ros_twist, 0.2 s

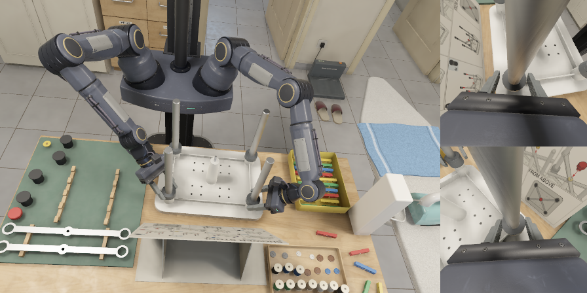R 543 4 80, 45 55 -70, 77 -63 1, 50. L 555 305 79, -18 -69 -70, -97 25 0, 60. Base. Camera 1086 64 1061, -61 10 -79, 0 99 13

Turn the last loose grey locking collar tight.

right_twist: {linear: {x: 0.001, y: -0.001, z: 0.004}, angular: {x: 0.00, y: 0.03, z: 0.41}}
right_gripper: {position: 0.060}
left_twist: {linear: {x: -0.003, y: -0.001, z: 0.002}, angular: {x: 0.01, y: 0.02, z: 0.40}}
left_gripper: {position: 0.060}
cmd_vel: {linear: {x: 0.000, y: 0.000}, angular: {z: 0.00}}
